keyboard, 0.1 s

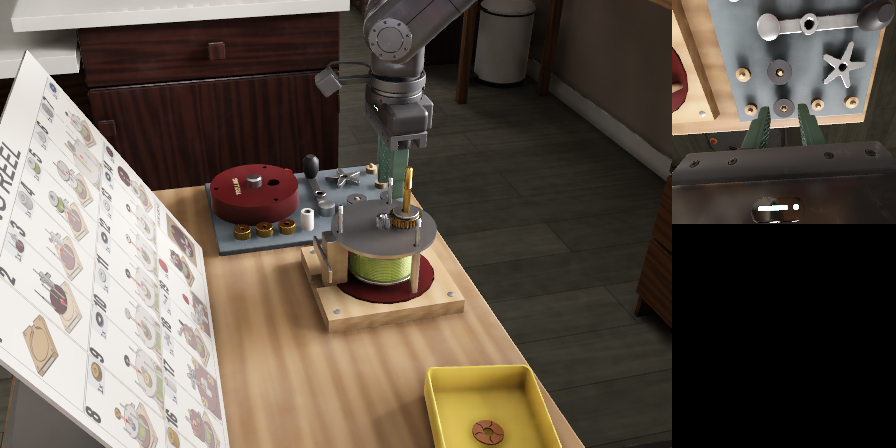R 76 475 867, 0 100 0, -25 0 97, 33. Camera 515, 0 53 85, 100 -1 0

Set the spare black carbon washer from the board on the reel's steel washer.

> f4
